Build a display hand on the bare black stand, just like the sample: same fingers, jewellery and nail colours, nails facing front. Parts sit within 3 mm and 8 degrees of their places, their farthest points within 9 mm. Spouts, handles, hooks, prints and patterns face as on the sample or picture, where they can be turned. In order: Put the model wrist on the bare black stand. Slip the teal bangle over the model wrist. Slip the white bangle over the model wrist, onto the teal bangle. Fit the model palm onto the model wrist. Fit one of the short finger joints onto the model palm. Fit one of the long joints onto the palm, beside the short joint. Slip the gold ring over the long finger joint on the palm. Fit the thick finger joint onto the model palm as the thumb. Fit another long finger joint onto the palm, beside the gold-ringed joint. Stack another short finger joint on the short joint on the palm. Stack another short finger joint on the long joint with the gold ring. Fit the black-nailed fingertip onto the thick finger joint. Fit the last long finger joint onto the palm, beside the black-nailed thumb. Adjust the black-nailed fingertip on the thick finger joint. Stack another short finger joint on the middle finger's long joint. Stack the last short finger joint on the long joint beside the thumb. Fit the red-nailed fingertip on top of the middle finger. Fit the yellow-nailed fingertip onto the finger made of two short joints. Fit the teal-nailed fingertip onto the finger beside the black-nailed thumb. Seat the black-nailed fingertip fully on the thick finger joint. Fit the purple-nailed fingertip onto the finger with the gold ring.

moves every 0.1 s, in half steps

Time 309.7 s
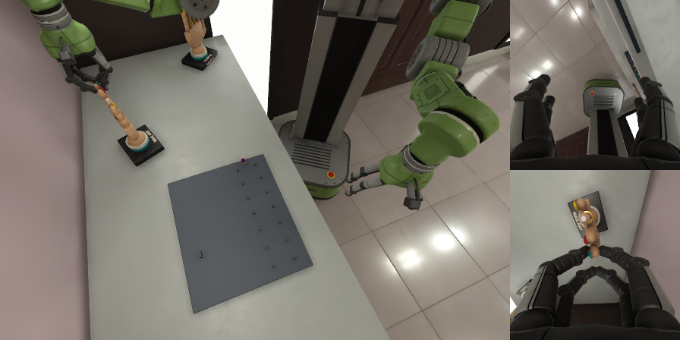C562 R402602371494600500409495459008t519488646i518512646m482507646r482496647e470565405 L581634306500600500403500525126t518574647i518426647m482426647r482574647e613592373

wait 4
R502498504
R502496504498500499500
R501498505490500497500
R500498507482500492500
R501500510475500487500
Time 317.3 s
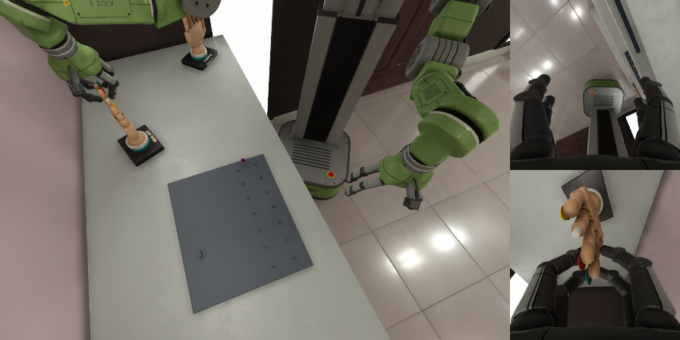C562 R402609370491596525406500467016t518483647i518515646m482509644r482492644e472561397 L580634306500600500403500525126t518574647i518426647m482426647r482574647e613592373

Ri500506500m500510502r500489502
Rm500509502r500490502
Rm500506502r500494502
R503490502500498500500r500496501
R503478502498494499500
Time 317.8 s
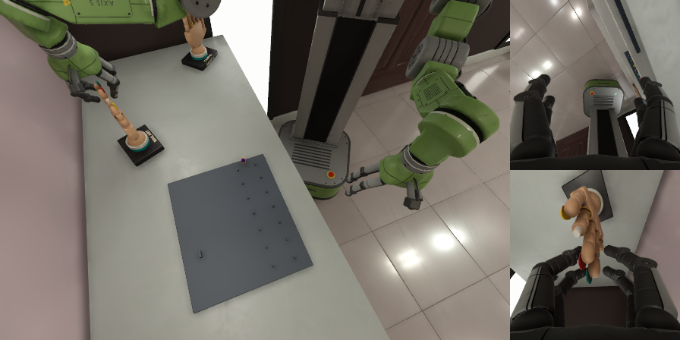C562 R402608370491596525406500466027t518478647i518521646m482520646r482480646e472561397 L581634306500600500403500525126t518574647i518426647m482426647r482574647e613592373

R503468502495486497500m500501500
R503468502491478495500m500501500
R501470503490470494500
R499474502490466494500
R499478502490470494500
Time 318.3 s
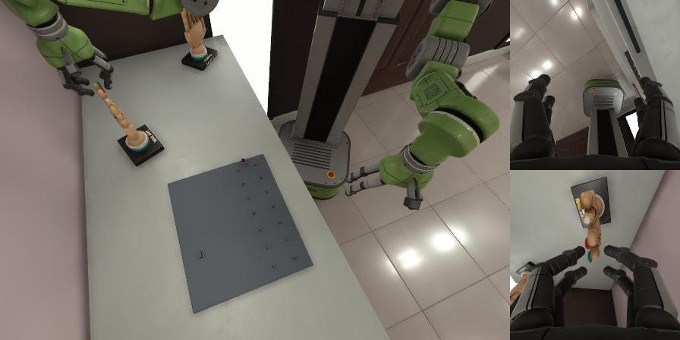C562 R402601369490598516415500447027t518478647i518521646m482521646r482479646e471561399 L581634306500600500403500525126t518574647i518426647m482426647r482574647e613592373

R502482501493478496500
R503490502497486498500
hold
hold
hold
hold
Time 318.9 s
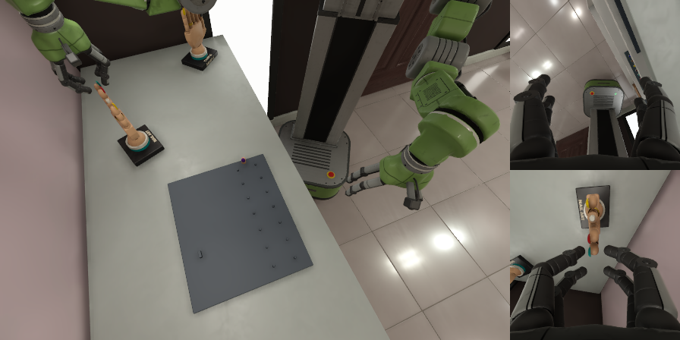C562 R401599369491599511422500437027t518478647i518521646m482521646r482479646e470560400 L581634306500600500403500525126t518574647i518426647m482426647r482574647e613592373

hold
R507496504t500505500i500496500m500495500r500504500
R507494504
Rt500505500i500496500r500504500
Rt500505500i500496500m500495500r500504500
Rt500505500i500496500m500495500r500504500
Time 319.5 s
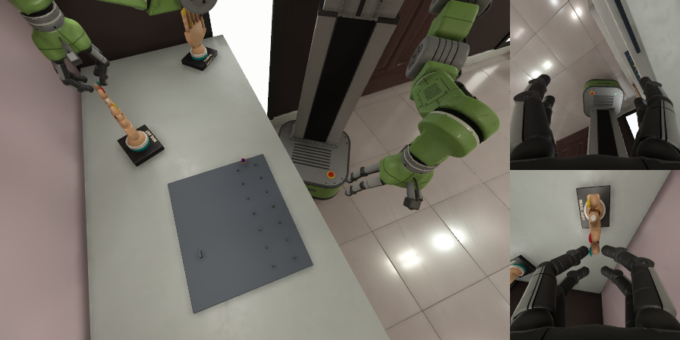C562 R402599369491599511422500438017t518484647i518517646m482516647r482483646e470560401 L581634306500600500403500525126t518574647i518426647m482426647r482574647e613592373

Rt500505500i500496500m500495500r500504500
Rt500501500i500496500m500495500r500504500
R505498503498500499500i500501500m500495500r500504500
R504498505497500498500m500495500r500504500
R501498505495500497500i500501500m500495500r500504500
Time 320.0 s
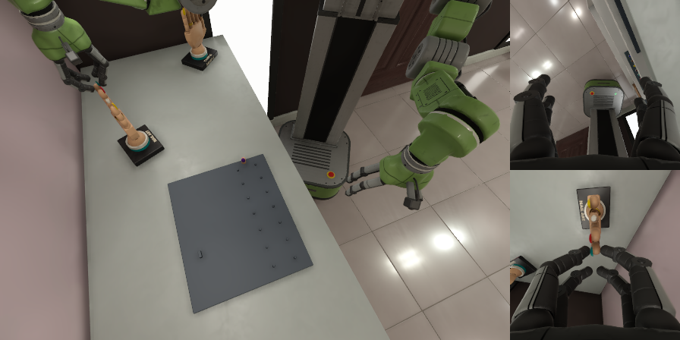C562 R402599369492599510422500437014t518486647i518516647m482509647r482489646e470560401 L581634306500600500403500525126t518574647i518426647m482426647r482574647e613592373

R501498505490500497500m500495500r500504500
R501500505489500496500r500504501
R503502507r500505500
R504502505495500497500t501503499i500496499m500496499r500503499
R505504503t501508497i500488496m500489495r500510495
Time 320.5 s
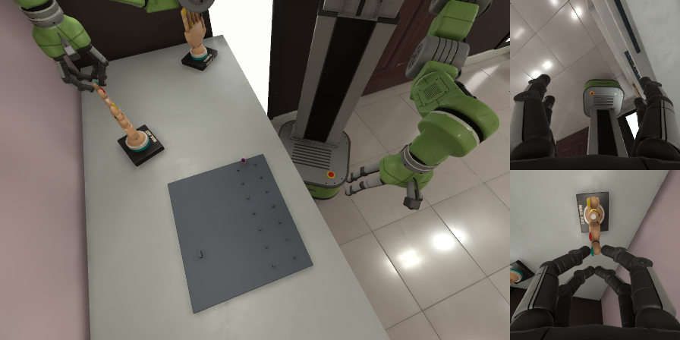C562 R401600370495600503422498438014t518487647i518517647m482506647r482492647e469561403 L581634306500600500403500525126t518574647i518426647m482426647r482574647e613592373

R503504502t500513494i500481492m500481490r500516491
R503504502t500514494i500479491m500480489r500519490
Rt500514494m500480489r500519490
hold
R503502502
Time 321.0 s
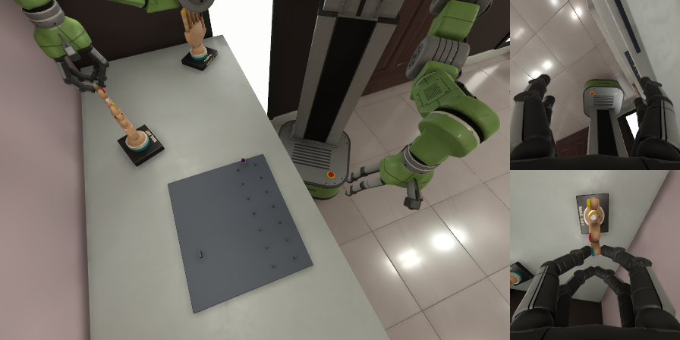C562 R401600370495600503422498438010t519489646i518515646m482504646r482493646e469561404 L581634306500600500403500525126t518574647i518426647m482426647r482574647e613592373

hold
hold
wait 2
R504502505
R506502506
R506504506
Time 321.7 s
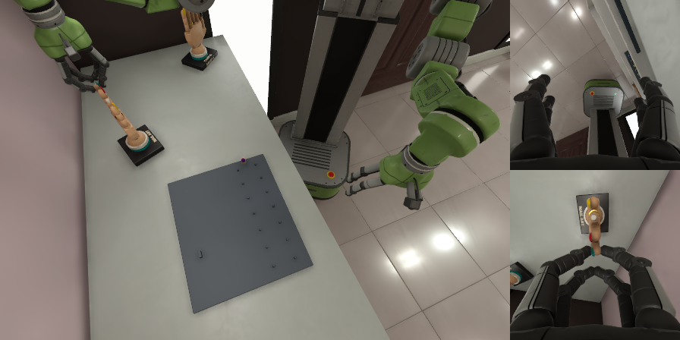C562 R401600370495600503422498438010t519489646i518515646m482504646r482493646e469562404 L581634306500600500403500525126t518574647i518426647m482426647r482574647e613592373

R505506503
R505510503
R505512503
hold
R503510502
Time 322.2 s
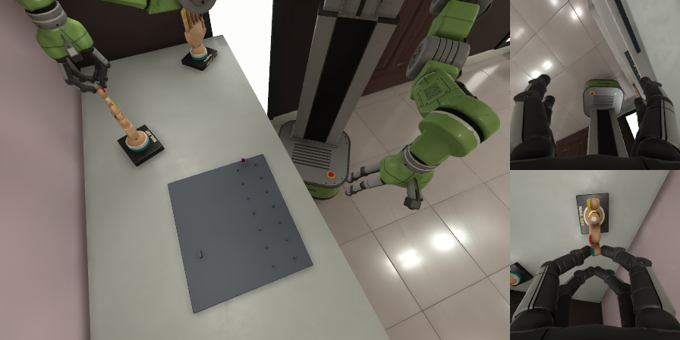C562 R402601370495600502422498438010t519489646i518515646m482504646r482493646e469562404 L581634306500600500403500525126t518574647i518426647m482426647r482574647e612592373

hold
hold
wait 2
R505506503t500506497i501490496m500490495r500510495
R505504503t500499500i500499500m500499500r500501500
Ri500501500m500501500r500499500
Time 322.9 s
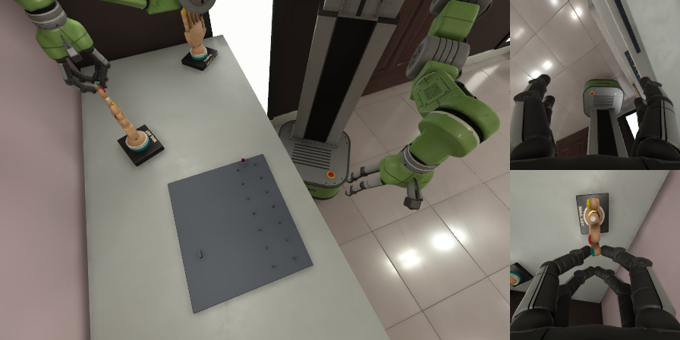C562 R401601370495600502422498438011t519488646i518515646m482505647r482493646e469562404 L581634306500600500403500525126t518574647i518426647m482426647r482574647e612592373

R505500503t500499500i500501500m500502500r500499500
R505494503t500498500i500502500r500498500
R505490503t500497500i500502500m500502500r500498500
R505482503t500494500i500506500m500510500r500491500
R505474503502500501500t500496500i500505500m500512500
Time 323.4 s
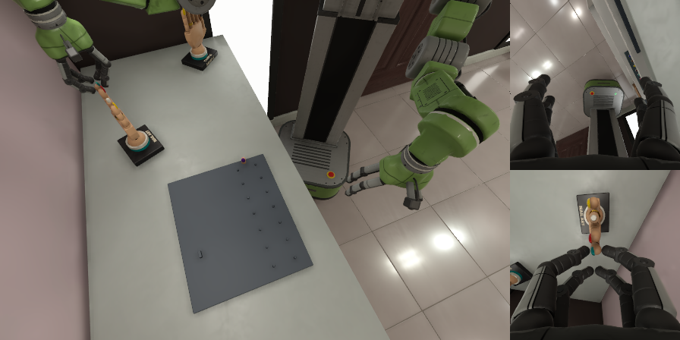C562 R401600370495600503422498438018t519484646i518519646m482508647r482489647e469562404 L581634306500600500403500525126t518574647i518426647m482426647r482574647e613592373

R504472500507500504500i500503500r500493500
R505474499510498506500i500499500r500496500
R505482499511498504500i500497500
R504488500508498502500
hold
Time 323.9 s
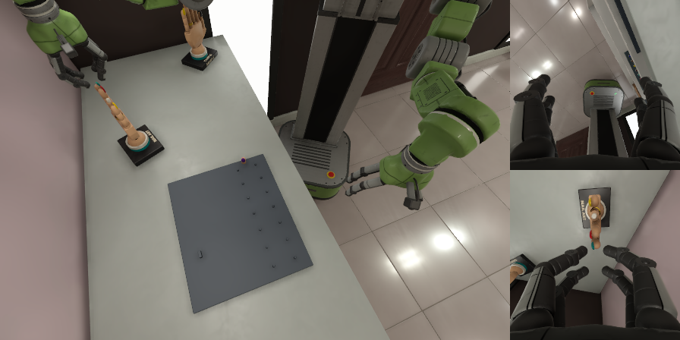C562 R402596370492599510423500437022t519482646i518520646m482518647r482482647e470558401 L581634306500600500403500525126t518574647i518426647m482426647r482574647e613592373

hold
hold
hold
hold
hold
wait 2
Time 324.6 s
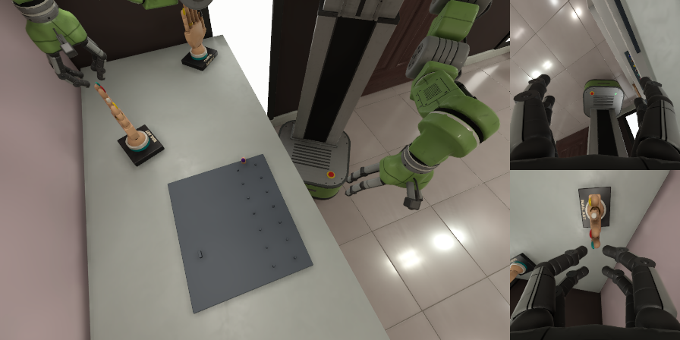C562 R402595370492599510423500436021t519482646i518519646m482519647r482482647e470558401 L581634306500600500403500525126t518574647i518426647m482426647r482574647e613592373

R505498503t500504501i500496501m500494500r500505500
R505500503501500503500
R505502503501498503500t500504500i500495500r500505500
R505502503t500505500i500494500m500495500r500505500
R505502503t500507498i500491497m500491497r500508497
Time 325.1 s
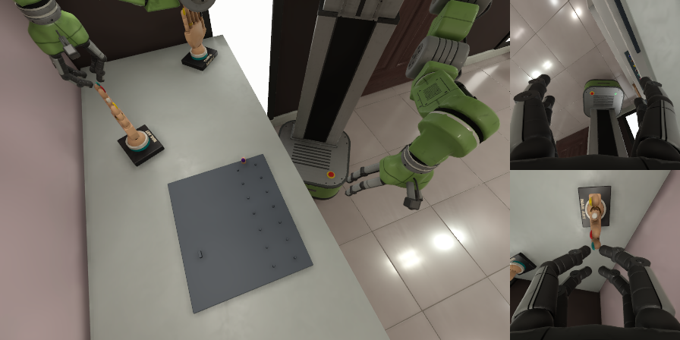C562 R402596370491599511423500436009t519488647i518513647m482512647r482488647e470560401 L581634306500600500403500525126t518574647i518426647m482426647r482574647e613592373

R506504501t500502500i500497500m500498500r500502500
R504508500i500499500r500501500
R503512502500498500500t500499501
R504512505
R506514506
